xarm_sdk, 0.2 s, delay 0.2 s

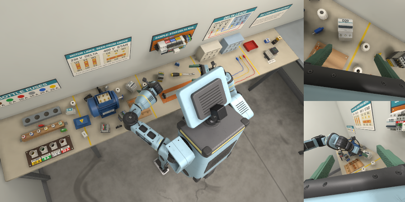R 419 -208 358, 51 86 -7, 86 -51 -9, 110. L 583 70 140, 56 2 -83, 11 -99 4, 110. Base. Camera 55 609 1560, 25 -33 -91, -57 -81 14
right.set_servo_cartesian([418.8, -207.5, 358.2, -127.4, -83.7, 6.7])
right.set_gripper_position(850)
left.set_servo_cartesian([582.6, 69.8, 140.0, 177.0, -33.7, 7.8])
left.set_gripper_position(850)
base.move(0.0, 0.0, 0.0)

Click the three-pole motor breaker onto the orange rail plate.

right.set_servo_cartesian([418.8, -207.5, 358.4, -127.2, -83.7, 6.6])
left.set_servo_cartesian([598.9, 90.3, 145.1, 179.9, -41.9, 15.2])
